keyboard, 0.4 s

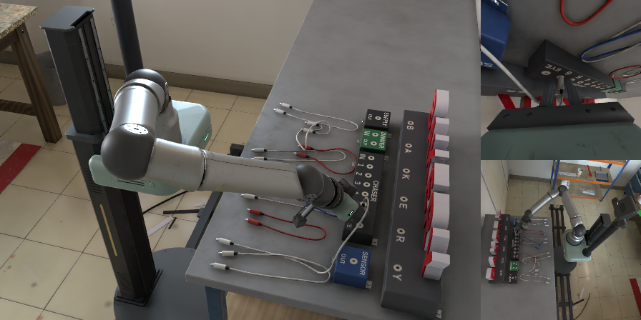R 246 878 841, 63 70 33, -47 0 88, 23. Base. Camera 1764, -2 65 76, 100 4 0

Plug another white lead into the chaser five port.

> a28 r40 s15 k2 e1 j4
